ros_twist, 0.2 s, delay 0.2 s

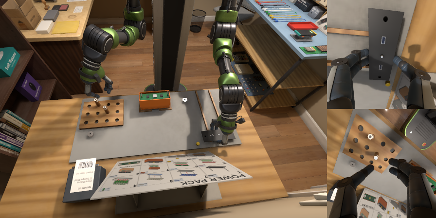R 454 -396 162, 0 1 -100, -63 77 1, 33, tips 0 -26 145, 12 24 147, -12 25 147. L 655 123 31, 0 0 -100, 100 0 0, 52, tips 0 35 145, 12 -34 147, -12 -34 146. Base. Camera 905 -189 688, -54 9 -84, 12 99 3

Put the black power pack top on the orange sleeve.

right_twist: {linear: {x: 0.002, y: -0.086, z: -0.001}, angular: {x: 0.00, y: 0.00, z: 0.00}}
right_gripper: {position: 0.033}
right_thumb: {thumb_x: 0.000, thumb_y: 0.000, thumb_z: 0.000}
right_index: {index_x: 0.000, index_y: 0.000, index_z: 0.000}
right_middle: {middle_x: 0.000, middle_y: 0.000, middle_z: 0.000}
left_twist: {linear: {x: -0.001, y: -0.002, z: 0.130}, angular: {x: 0.00, y: 0.00, z: 0.00}}
left_gripper: {position: 0.035}
left_thumb: {thumb_x: 0.000, thumb_y: -0.005, thumb_z: -0.001}
left_index: {index_x: 0.000, index_y: 0.000, index_z: 0.000}
left_middle: {middle_x: 0.000, middle_y: 0.006, middle_z: -0.001}
cmd_vel: {linear: {x: 0.000, y: 0.000}, angular: {z: 0.00}}
